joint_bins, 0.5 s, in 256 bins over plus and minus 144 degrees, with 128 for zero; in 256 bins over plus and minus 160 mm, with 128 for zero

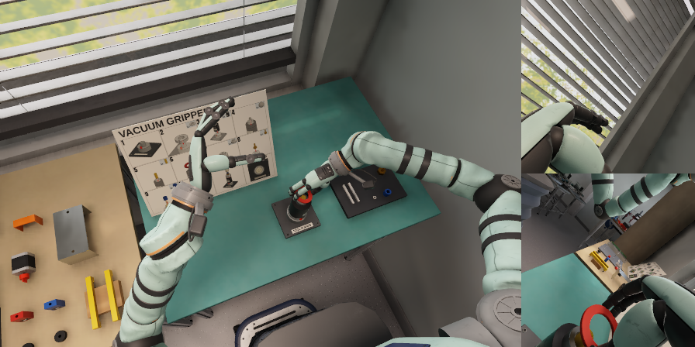R joints 50 57 -58 96 134 -59 -49, 435 -123 173, 0 28 -96, 0 96 28, 47, tips 13 10 105, 18 69 106, 3 70 106. L joints 38 25 -10 129 49 -49 107, 446 44 540, 15 -98 12, -93 -18 -31, 81, tips 13 10 103, 18 -89 104, 3 -89 105. Torso joints 376. Base. Camera 182 134 953, 40 -19 -90, -35 -93 4

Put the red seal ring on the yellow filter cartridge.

126 128 127 128 126 131 125 101 128 128 128 128 128 128 128 128 128 128 128 128 128 128 128 128 255 128 128 128 128 128 128 128 128 128 129 128 128 128
